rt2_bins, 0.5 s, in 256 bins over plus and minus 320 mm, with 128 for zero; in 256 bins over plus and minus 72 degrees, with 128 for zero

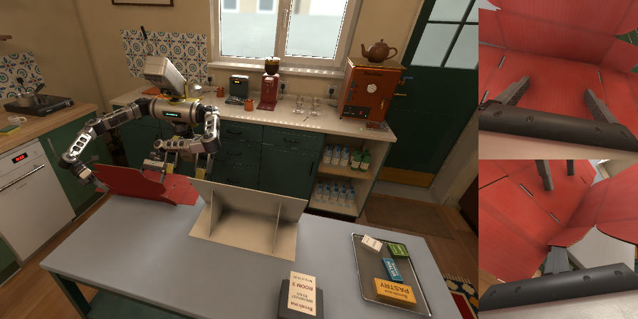R 578 -133 58, -2 74 -67, 51 58 63, 0. L 480 32 48, 77 -2 -64, -2 -100 0, 106. Base. Camera 1271 668 800, -82 -18 -54, -23 97 3

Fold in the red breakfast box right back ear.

0 111 147 132 123 86 136 255 128 128 128 128 128 128 9 128 128 128
